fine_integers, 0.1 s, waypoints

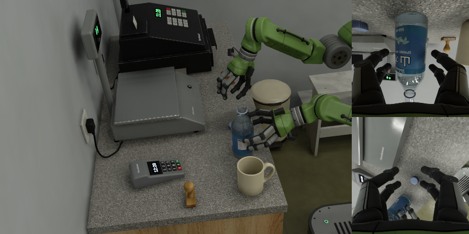R 571 -131 112, 42 6 -91, -81 -42 -40, 45, tips 18 -31 146, 18 30 146, -18 30 146, -18 -30 146. L 543 66 91, 94 -9 -34, 10 99 0, 89, tips 18 52 147, 18 -53 147, -18 -53 147, -18 53 147. Camera 728 1113 1031, 3 -78 -62, -99 6 -11
57068,-13103,11161,-23907,14979,-4779,4547,1842,-3118,14636,1842,3029,14624,-1842,3029,14624,-1842,-3028,14625,54312,6604,9142,984,19139,-667,8939,1842,5191,14707,1842,-5348,14697,-1842,-5348,14697,-1842,5349,14696

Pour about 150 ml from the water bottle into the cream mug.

57027,-13061,11186,-23822,15122,-4778,4533,1842,-3063,14621,1842,2969,14667,-1842,2968,14667,-1842,-2968,14668,55484,6522,8977,1010,19169,-613,8438,1842,5391,14707,1842,-4548,14697,-1842,-4548,14697,-1842,4549,14696
